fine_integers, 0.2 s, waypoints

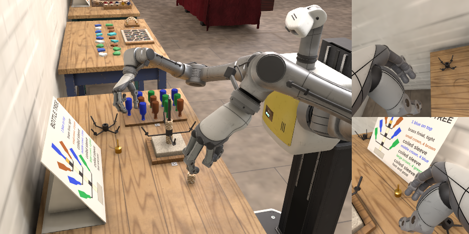R 621 -340 904, -21 40 -89, 88 48 1, 43, tips 14 21 134, 26 81 136, 7 80 135, -11 44 71. L 529 383 1127, 7 -16 -98, -91 -43 0, 43, tips 14 -21 134, 26 -80 136, 7 -80 135, -11 -44 71. Base. Camera 738 970 1577, -21 -85 -48, -97 23 1
62084,-33974,90408,-13858,-23440,-3367,4295,1372,2110,13416,2602,8064,13579,667,7984,13541,-1074,4365,7105,52945,38306,112734,25634,-16278,2273,4293,1374,-2114,13410,2567,-8040,13561,710,-8015,13478,-1061,-4361,7090,0,0,0

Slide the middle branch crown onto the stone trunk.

65262,-37678,89118,-15634,-22452,-3790,4300,1379,2053,13416,2600,8070,13576,665,7989,13537,-1074,4388,7074,52936,38302,112735,25628,-16274,2274,4291,1322,-2096,13406,2564,-8036,13563,708,-8019,13474,-1065,-4391,7050,-1,-1,-1
